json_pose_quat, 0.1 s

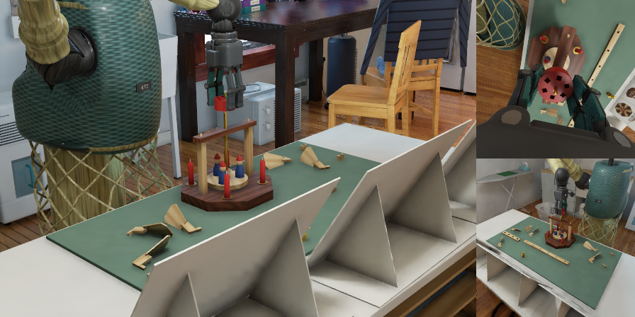R 650 -135 262, -1 0 -100, 100 -6 -1, 54. Base. Camera 1742 -1377 702, -61 72 -34, 77 64 -2
{"arm": {"position": [0.650, -0.135, 0.262], "rotation": [0.002, -0.729, -0.685, 0.003], "gripper": 0.054}, "base": [0.000, 0.000, 0.000]}

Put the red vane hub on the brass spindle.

{"arm": {"position": [0.650, -0.135, 0.260], "gripper": 0.046}}
